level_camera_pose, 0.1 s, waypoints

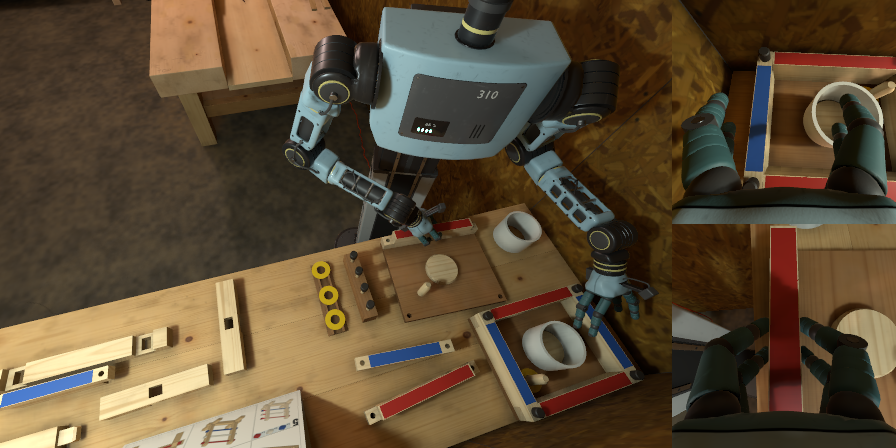R 335 841 471, 64 76 12, 20 -1 -98, 25, tips 19 -20 131, 19 21 131, -19 21 131, -19 -20 131. L 702 752 178, 22 71 -67, -95 0 -31, 112, tips 19 66 131, 19 -66 131, -19 -66 131, -19 66 131. Base. Camera 906, 3 86 50, 100 -4 0
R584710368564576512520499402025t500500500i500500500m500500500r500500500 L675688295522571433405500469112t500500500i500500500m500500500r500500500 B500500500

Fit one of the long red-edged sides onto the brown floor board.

R584711368564576513520500402019i500499500m500499500r500501500 L675688295521571433405499470112
